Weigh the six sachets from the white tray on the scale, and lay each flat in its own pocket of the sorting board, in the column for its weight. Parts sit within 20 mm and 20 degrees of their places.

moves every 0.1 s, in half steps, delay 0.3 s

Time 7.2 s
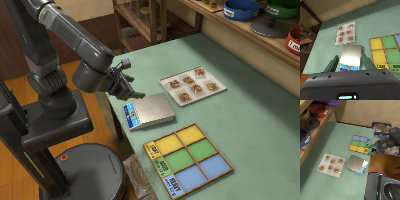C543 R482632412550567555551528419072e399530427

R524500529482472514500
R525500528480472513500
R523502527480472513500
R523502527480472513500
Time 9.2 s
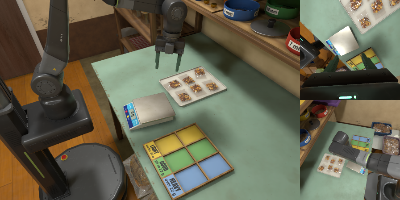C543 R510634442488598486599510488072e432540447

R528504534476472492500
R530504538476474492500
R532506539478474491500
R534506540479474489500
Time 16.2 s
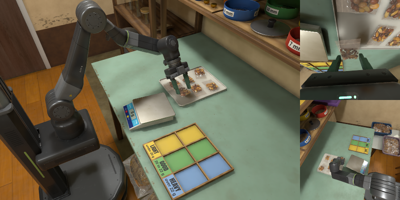C543 R531677455532583455582500558057e438583462

R476494471500462500500
R475494472502464501500
R475496475502464501500
R476498478500464500500
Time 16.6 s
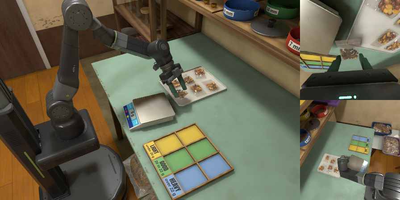C543 R527675448544583466562500579057e428576454

R474500481500464500500
R473498483500462500500
R470498484500462500500
R469500485499464502500
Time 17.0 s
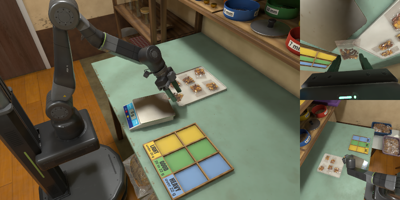C543 R522674443551583480537500593057e419572447

R468498487499464502500
R467500489499466502500
R466500490499466502500
R464498494499466502500
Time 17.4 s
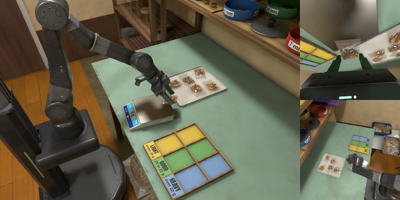C543 R515674439555584495509500600057e412569443

R461498494499464502500
R456500498499464502500
R451504500501464503500
R445504501502466501500
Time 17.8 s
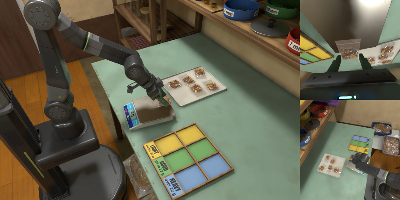C543 R508674437554584509483500599057e405568440

R442510502500476500500
R442520502499488502500
R457528501
R480530502
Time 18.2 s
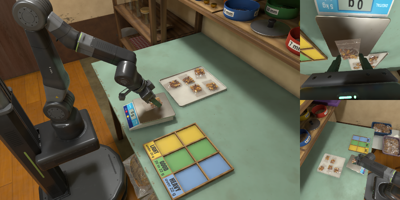C543 R497675437550584523459500591057e398566437

R494524501
hold
hold
hold
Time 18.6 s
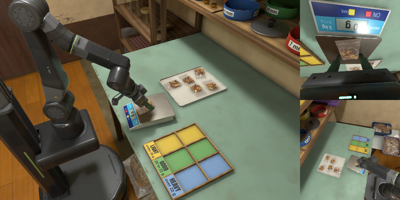C543 R489681437548584524456500590057e395566437

hold
hold
hold
R501500503
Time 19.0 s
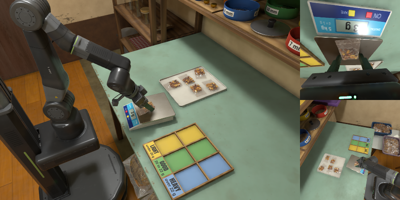C543 R489682437548584524456500590057e396566437

hold
hold
hold
R498500499498500499514
R498500499498500499513
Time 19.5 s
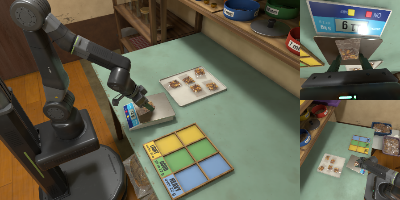C543 R489682438548584524456500590057e396566437

hold
hold
hold
hold
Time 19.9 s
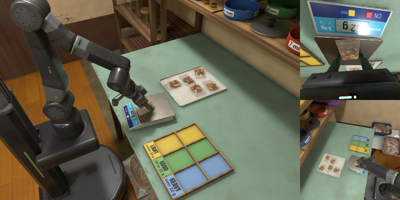C543 R489682438548584523456500590057e396566437

hold
hold
hold
hold
